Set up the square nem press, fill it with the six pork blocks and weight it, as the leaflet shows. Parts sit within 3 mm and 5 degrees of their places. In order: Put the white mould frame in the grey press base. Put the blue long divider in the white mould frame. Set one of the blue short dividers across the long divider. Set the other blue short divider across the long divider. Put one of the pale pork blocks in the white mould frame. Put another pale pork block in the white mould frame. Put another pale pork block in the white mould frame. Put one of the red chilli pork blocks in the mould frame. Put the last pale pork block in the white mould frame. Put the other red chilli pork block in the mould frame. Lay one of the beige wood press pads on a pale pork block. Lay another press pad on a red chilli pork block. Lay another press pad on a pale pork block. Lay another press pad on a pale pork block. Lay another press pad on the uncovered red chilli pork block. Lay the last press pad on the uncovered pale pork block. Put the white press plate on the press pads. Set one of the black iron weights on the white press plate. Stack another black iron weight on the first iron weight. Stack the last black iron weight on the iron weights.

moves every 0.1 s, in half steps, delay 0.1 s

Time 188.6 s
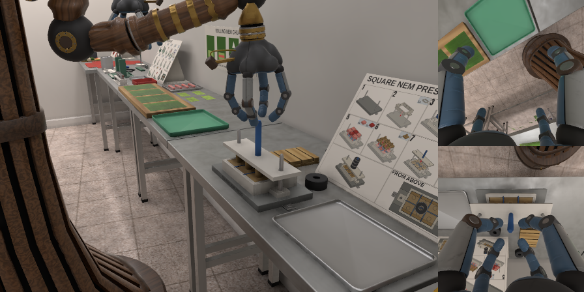C520 R520558475508600502536495593058t500461679i538500678m500538679r462500679e413511475 L417524609500600500564500423195t500610679i610500679m500390679r390500679e318471633

R501480570499482503500
R500504589499478504500
R500522596498476505500
R499540592499476504500
R499554585501480504500
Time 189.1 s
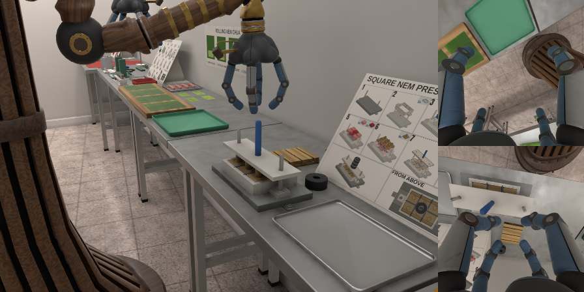C520 R521557497504600500519499598065t500457679i543500678m500542679r457500679e419512471 L417524609500600500564500423195t500610679i610500679m500390679r390500679e318471633

R498566577501484502500e523502498
R498574573501484502500
R500576570501484502500
R501576570501482502500
R501574568503482501500
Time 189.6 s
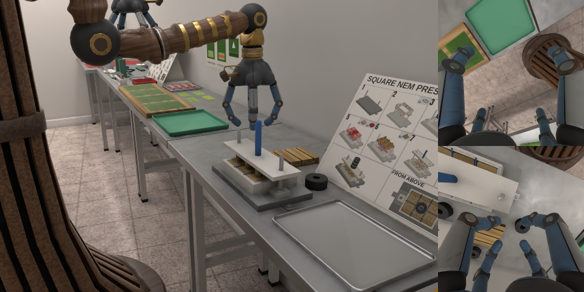C520 R520576518501600499502501600066t500457679i543500678m500542679r457500679e428513468 L417524609500600500564500423195t500610679i610500679m500390679r390500679e318471633

R501572561503484501500
R500560540503490501500
R500546519
R499524504504498499500
R499506498
